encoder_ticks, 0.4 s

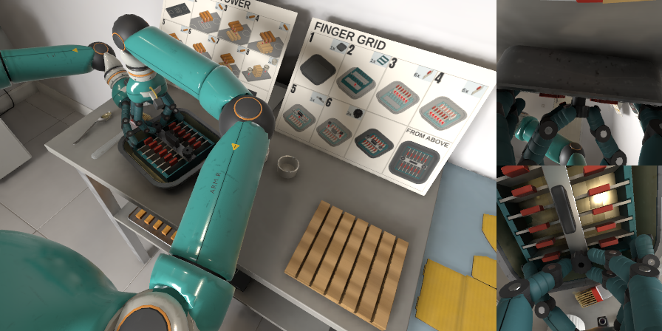R joints 129 34 -73 76 99 -97 -71, 537 36 67, 1 1 -100, -79 61 0, 15, tips 0 -16 145, 12 17 146, -12 15 145. L joints 115 59 -87 73 -19 75 0, 537 41 49, -40 -78 -48, 90 -43 -6, 126, tips 0 74 145, 12 -73 146, -12 -73 146. Torso joints 340. Camera 68 -328 594, 61 15 -78, 29 -96 4
3512,2434,1220,2911,3180,947,1241,15,0,-16,145,12,17,146,-12,15,145,3355,2714,1059,2874,1832,2902,2053,126,0,74,145,12,-73,146,-12,-73,146,340

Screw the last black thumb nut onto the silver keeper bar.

3527,2441,1191,2914,3201,963,1811,0,0,1,137,12,3,141,-12,1,140,3351,2714,1057,2874,1828,2901,2047,126,0,73,147,12,-74,147,-12,-73,146,340
